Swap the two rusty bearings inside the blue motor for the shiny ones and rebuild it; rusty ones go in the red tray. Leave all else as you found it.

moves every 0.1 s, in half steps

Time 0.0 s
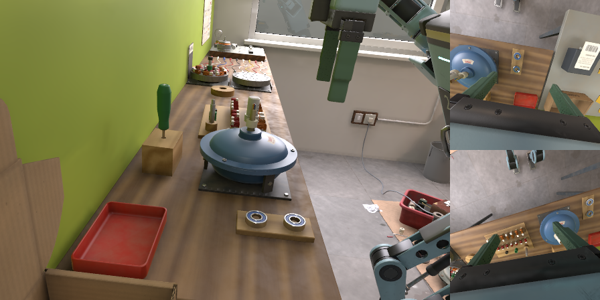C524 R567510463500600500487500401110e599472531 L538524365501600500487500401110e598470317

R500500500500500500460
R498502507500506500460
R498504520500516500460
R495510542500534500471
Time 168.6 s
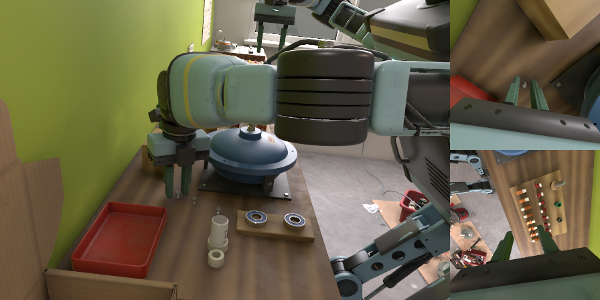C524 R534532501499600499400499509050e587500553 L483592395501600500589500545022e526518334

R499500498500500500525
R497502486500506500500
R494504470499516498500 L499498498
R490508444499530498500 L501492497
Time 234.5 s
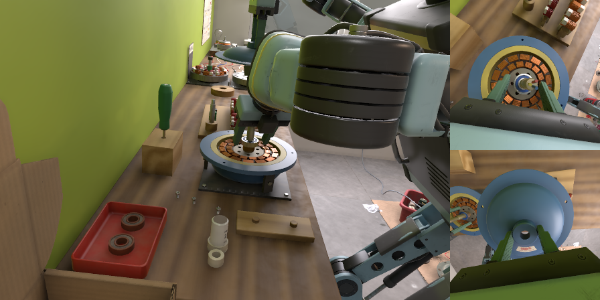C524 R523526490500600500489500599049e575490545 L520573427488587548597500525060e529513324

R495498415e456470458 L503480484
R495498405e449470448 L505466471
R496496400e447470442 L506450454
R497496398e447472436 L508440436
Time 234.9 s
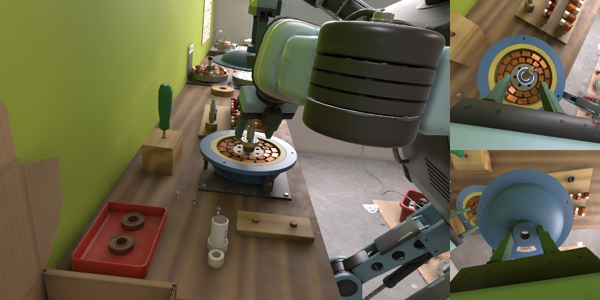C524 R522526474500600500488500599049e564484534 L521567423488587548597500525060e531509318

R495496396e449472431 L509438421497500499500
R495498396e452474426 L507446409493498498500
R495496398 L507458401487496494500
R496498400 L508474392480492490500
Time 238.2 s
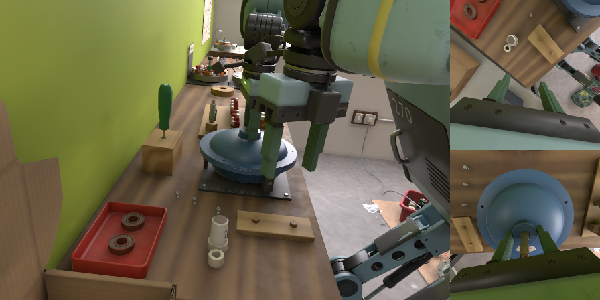C524 R519566427500600500488500599049e538493500 L526550350500600500589500545060e562500282

R500500500
hold
hold
R500502500500500500526
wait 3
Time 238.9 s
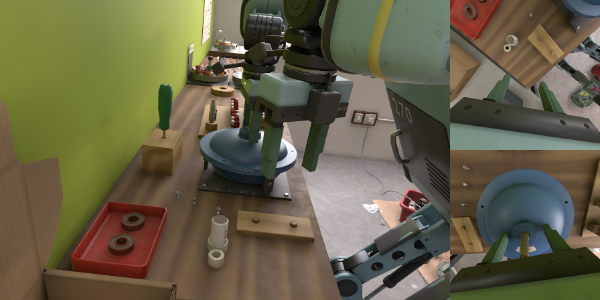C524 R519567427500600500488500599075e538494500 L526550350500600500589500545060e562500282

hold
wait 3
L496502506500500500462
L486506515
R501494502 L472512529
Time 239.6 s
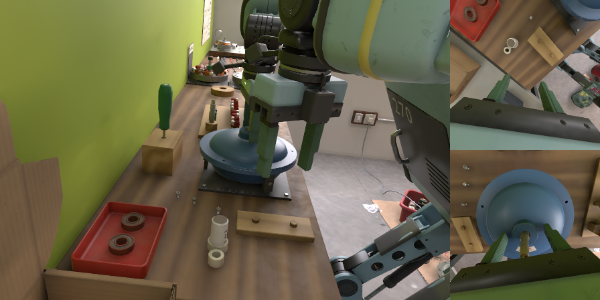C524 R520567427500600500488500599075e538494500 L524551353500600500589500545060e561500283

R501484502 L455518547e449488543
R500468500 L439522563
R498448501 L431526572500500500500
R499432503 L428530575
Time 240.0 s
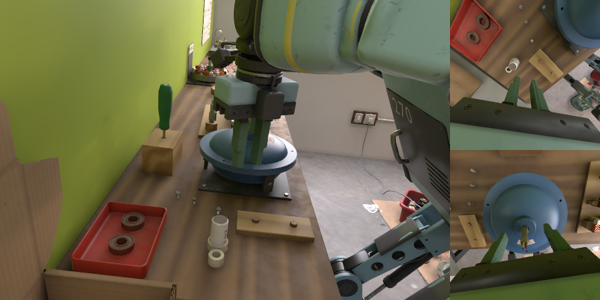C524 R519558427500600500488500599075e539490500 L511556366501600500589499545022e547499295

R500426506 L426528576
R505434521e522464520 L427528577
R508452544 L427530577
R512474566 L429538572e454518583
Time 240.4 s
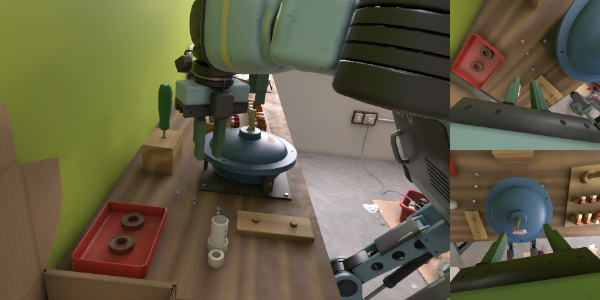C524 R521546432500600500488500599075e543484505 L497562381501600500589499545022e534501313

R516492585 L437550563e463520578
R518502597 L448566551
R519506601 L461578541
R519508601 L474576528
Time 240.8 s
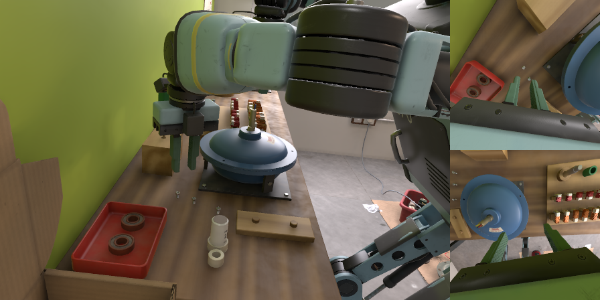C524 R525546454500600500488500599075e553486523 L485578393501600500589500545022e528508329

R517506602e564518582 L482562517
R519506601 L490542508
R519506601 L497522503
R520508603 L500508500
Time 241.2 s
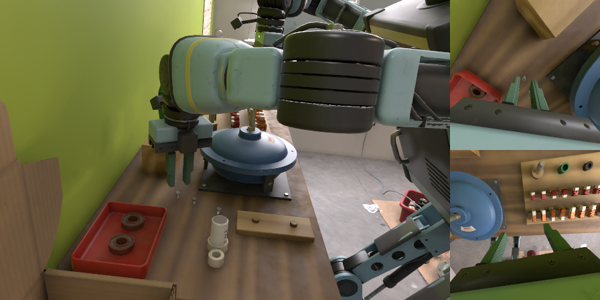C524 R528547473500600500488500599075e567491540 L484585395500600500590500545022e526514332

R518506604
R518506597e576530550
R515506590
R513504570
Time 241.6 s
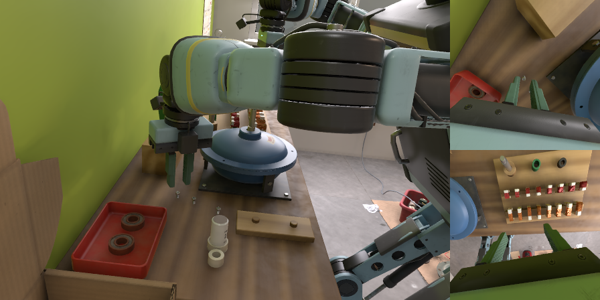C524 R533549496500600500488500599075e584499552 L484586395500600500589500545022e526514332

R508502548
R505502526
R501500510
R501500502
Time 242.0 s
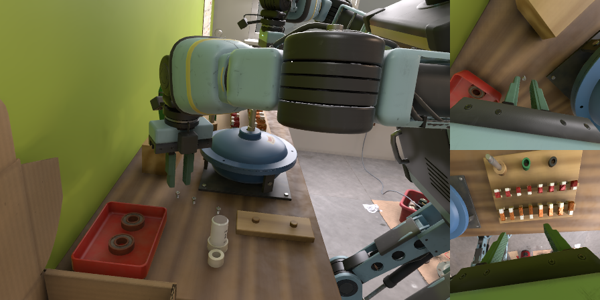C524 R534549501500600500488500599075e589502554 L484586395500600500589500545022e526514332

hold
hold
L498506501
L498512501
L498520501
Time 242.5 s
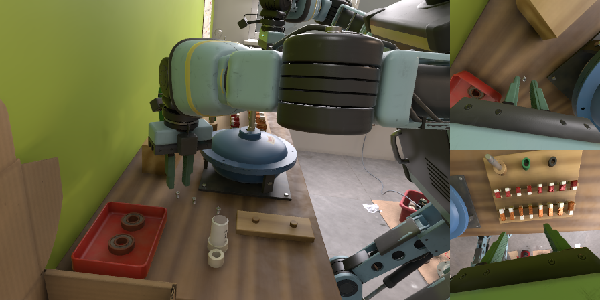C524 R534549501500600500488500599075e589502554 L484587395500600500590500545022e526514333

L498522501
L498522501
L500516500
L500510500
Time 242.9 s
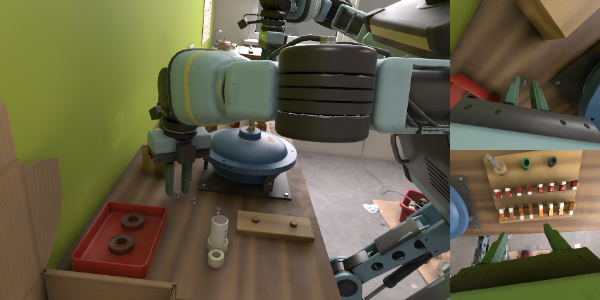C524 R534549501500600500488500599075e589502554 L483591395500600500589500545022e526517333

L500506500
hold
hold
L500500500500500500478
